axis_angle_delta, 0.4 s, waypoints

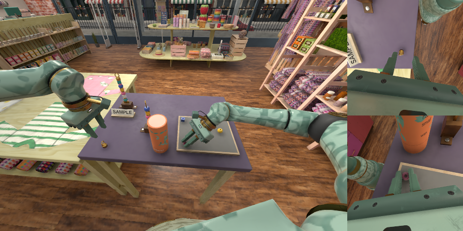R 396 -141 1003, -9 71 -70, 99 13 0, 18. L 460 198 1114, -1 0 -100, -87 49 1, 38. Base. Camera 118 -19 1471, 70 -16 -70, -23 -97 0

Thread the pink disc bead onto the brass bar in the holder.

right position: 2.0 0.9 7.1; rotation: 0.76 -0.06 -0.64 0.5; gripper: 1.3
left position: 0.0 0.1 -0.1
base: 0.0 0.0 0.0
